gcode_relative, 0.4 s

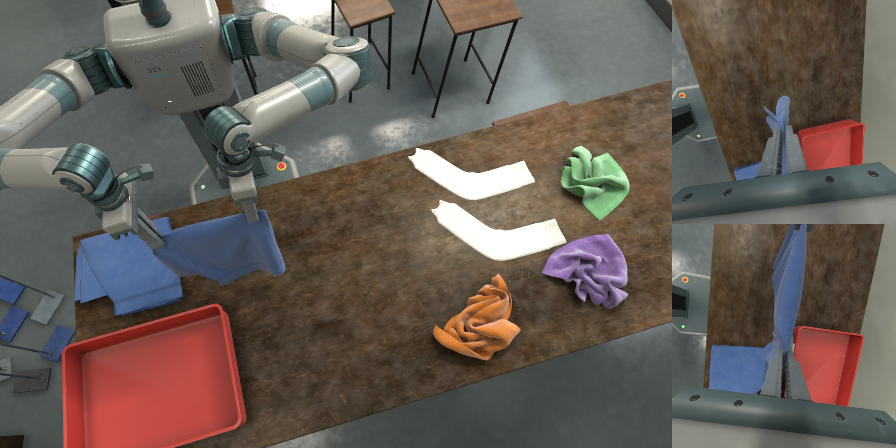R 647 -103 337, 17 8 -98, 98 0 17, 7. L 647 119 337, 17 -8 -98, 98 0 17, 7. Base. Camera 1118 225 1238, -40 8 -91, 27 96 -4

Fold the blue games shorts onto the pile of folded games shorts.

T1 G91 G1 X0.1 Y0.4 Z-0.1 A0.0 B0.0 C0.0 S4.3
T2 G91 G1 X0.2 Y0.4 Z-0.1 A0.0 B0.0 C0.0 S5.3
M100 (base) -43.2 -100.8 0.1
